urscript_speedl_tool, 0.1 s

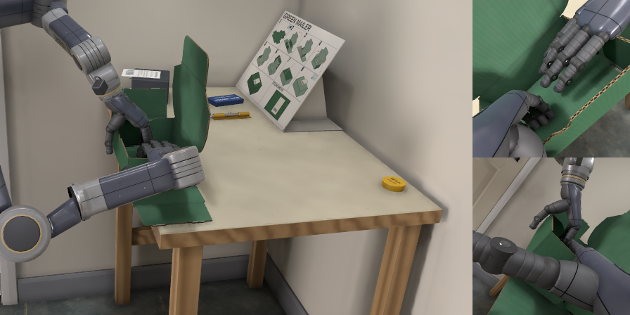R -120 592 1172, -10 89 45, -30 -45 84, 96, tips 122 1 32, 27 143 97, 4 153 102, -18 145 97, -34 125 83. L -207 566 1283, -15 99 -4, -97 -16 -18, 56, tips 15 -12 124, 21 -85 125, 4 -81 126, -13 -82 122, -27 -82 109. Base. Camera 1389, 4 40 92, 100 -9 0

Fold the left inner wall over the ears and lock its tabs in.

speedl(in_tool([0.000, 0.000, 0.000, 0.00, 0.00, 0.00]), a=5) # right
rq_move(0) # right
set_thumb([0.000, 0.000, 0.000]) # right
set_index([0.000, 0.000, 0.000]) # right
set_middle([0.000, 0.000, 0.000]) # right
set_ring([0.000, 0.000, 0.000]) # right
set_little([-0.006, -0.009, 0.016]) # right
speedl(in_tool([-0.003, 0.005, -0.045, 0.03, -0.02, -0.02]), a=5) # left
rq_move(104) # left
set_thumb([0.000, 0.000, 0.000]) # left
set_index([0.000, 0.000, 0.000]) # left
set_middle([0.000, 0.000, 0.000]) # left
set_ring([0.000, 0.000, 0.000]) # left
set_little([-0.004, -0.024, 0.000]) # left
set_base([0.000, 0.000, 0.00])
